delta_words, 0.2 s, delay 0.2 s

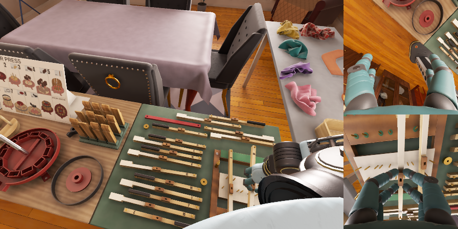R 292 622 171, -1 100 0, -95 -1 31, 7, tips 19 -11 131, 19 12 131, -19 11 131, -19 -11 131. L -489 358 19, 0 100 0, 91 0 41, 112, tips 19 66 131, 19 -66 131, -19 -66 131, -19 66 131. Base. Camera 729, 0 79 61, 100 0 0

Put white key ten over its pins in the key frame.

R right 27 down 4 near 22 ccw 5 tipright 1 close 7t500504498i500493497m500495498r500506497 L right 0 B500500500
